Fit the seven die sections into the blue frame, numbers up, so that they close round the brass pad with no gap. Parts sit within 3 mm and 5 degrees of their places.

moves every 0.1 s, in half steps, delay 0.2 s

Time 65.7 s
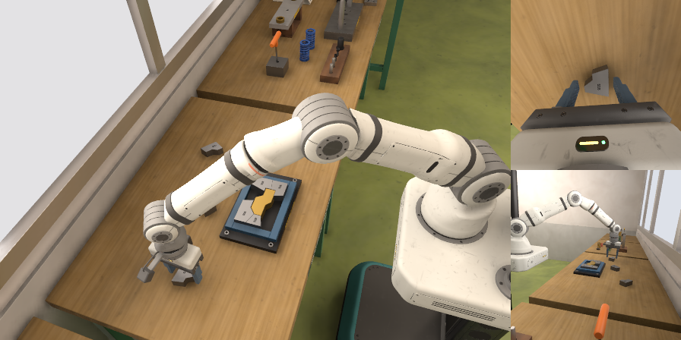C549 R443721360501600500409501541065e522617373

hold
R500500500501500502460
R500500500501500502460
R500498500500500500460
R500498500500500500460
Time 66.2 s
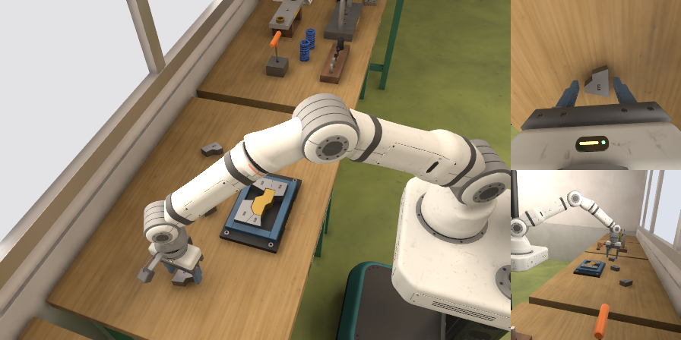C549 R442721360501600501409501541065e522617373

R500500500500500500460
R502500499500500500490
R502500499500500500490
R500500500500500500490
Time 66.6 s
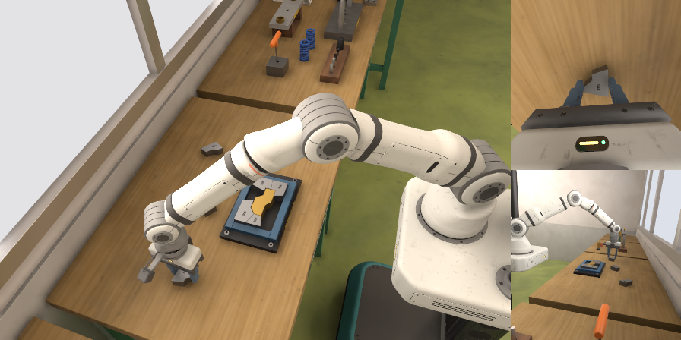C549 R442721360501600501409500541047e522617373

R500498500
R500494500
R504480505
R509462512
R521448526
R535444546500498500500
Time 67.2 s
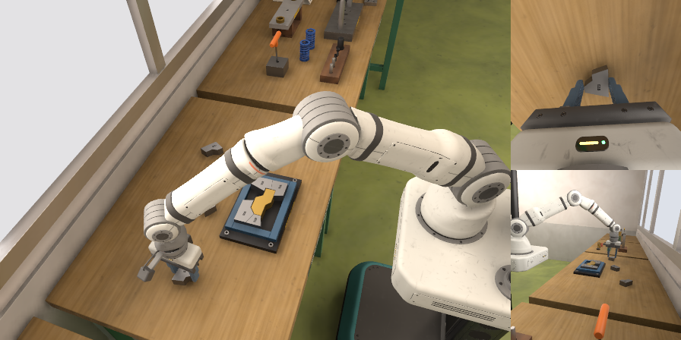C549 R443719361501600501409501541047e522616373

R546452564
R555470575500498500500
R558486578500496500500
R559494580
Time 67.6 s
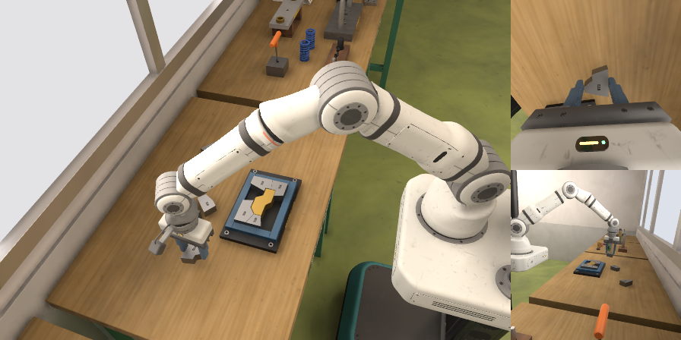C549 R451709371500600500409500540047e529605378

R559496580500496500500
R559498580
R559496580501496497500
R559496580
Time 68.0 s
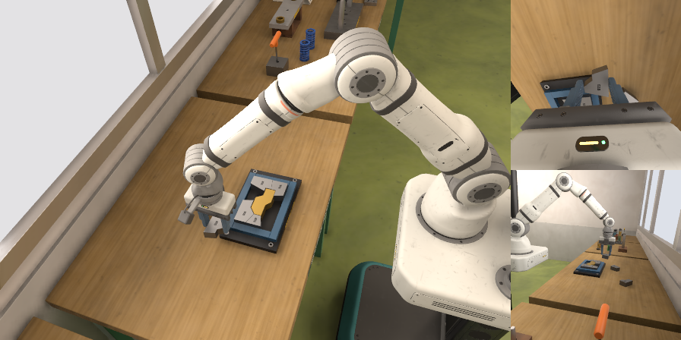C549 R465709390500600500407500538047e539594389

R559498580502498499500
R559502580500496500500
R554502573
R545506562500498500500
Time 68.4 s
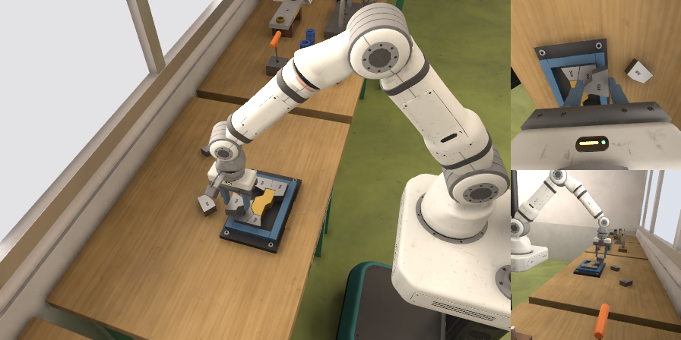C549 R476709405501600500407501536047e544590395

R533504545
R520502524
R508500510
hold
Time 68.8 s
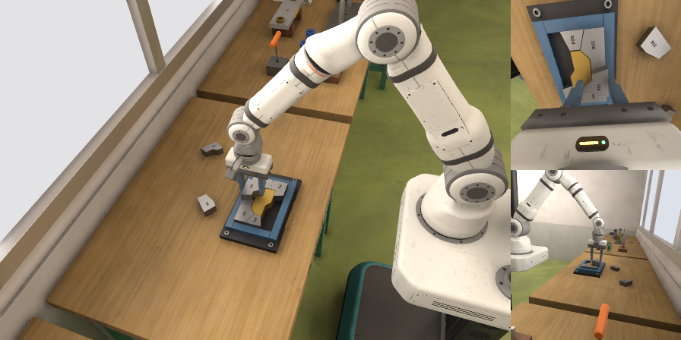C549 R486711417501600500406501534047e549587401

R500496500
hold
hold
hold
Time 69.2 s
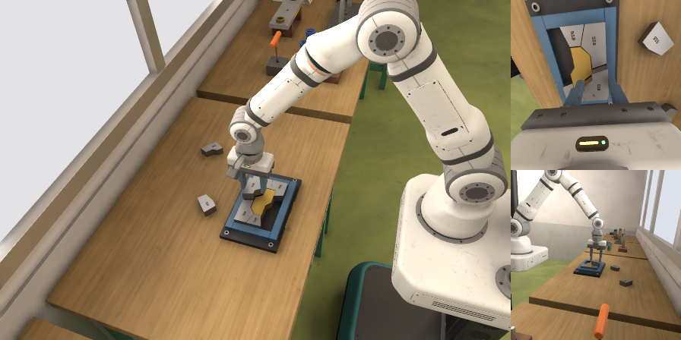C549 R486711417501600500406501534047e549587401

R500498500
R500500500
R500502500503498501500
R500504500
R502506499500500500500
R502508499
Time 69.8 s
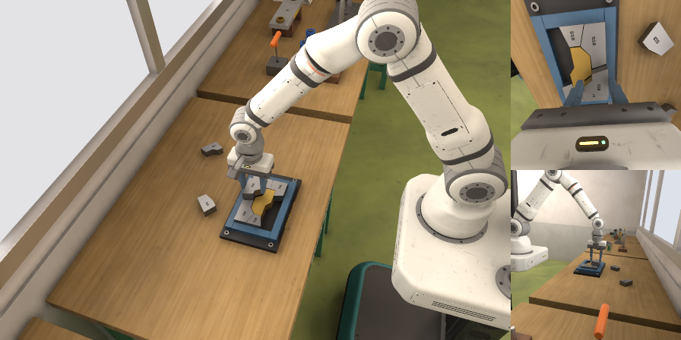C549 R486711418501600500406500534047e549587401

R502508499
R500508500
R500508500
R500508500
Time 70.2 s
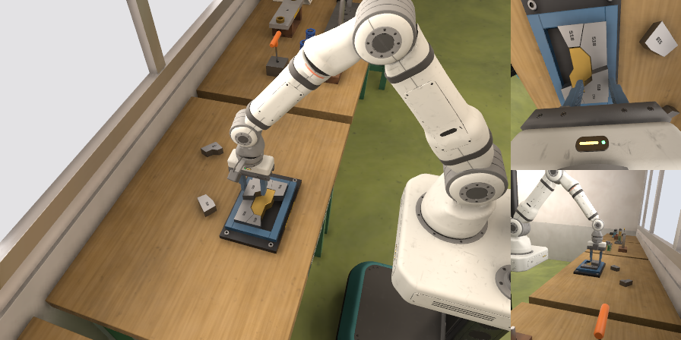C549 R486713417501600500406501534047e548588402

R502508499
R502508499
R500506500
hold
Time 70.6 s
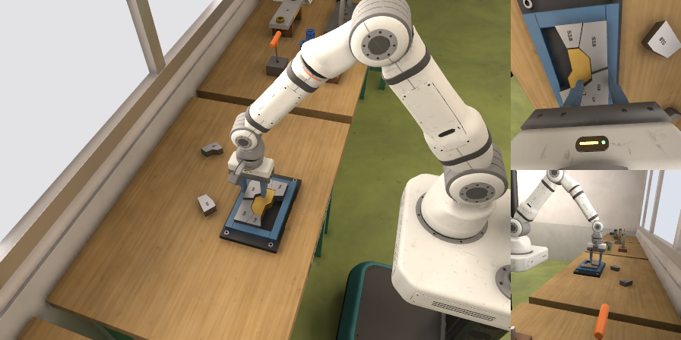C549 R486716417501600500406500534047e547589402

hold
hold
R502498499500500500525
hold
hold
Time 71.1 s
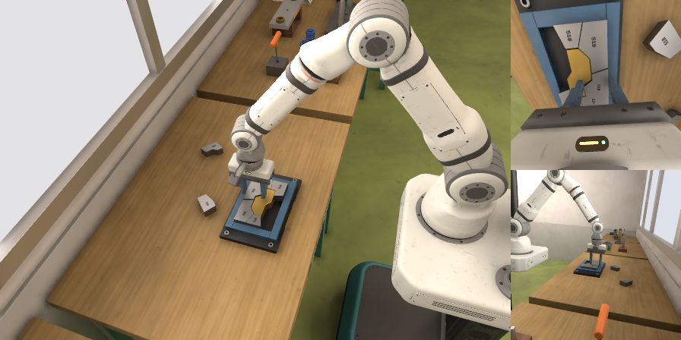C549 R486717417501600500406501534047e546589402

R500498500
hold
hold
hold
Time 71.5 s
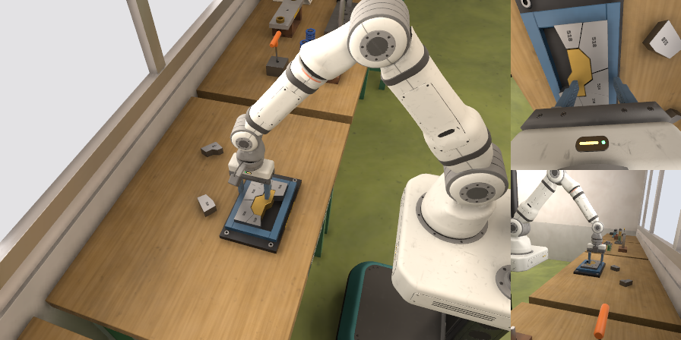C549 R486717417501600500406500534071e546589402

hold
R500498500
R500494500
R491488499500506500500
R476484499500514500500
R454484497500528500500
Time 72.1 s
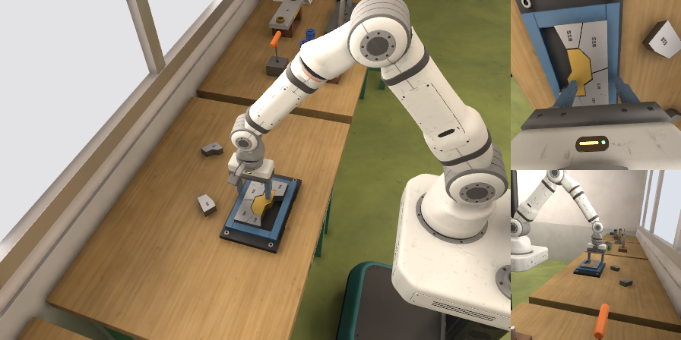C549 R485716417501600500406501534072e546589402

R429490495500544500500
R412498495500554500500
R402504495500558500500
R407512493500556500500
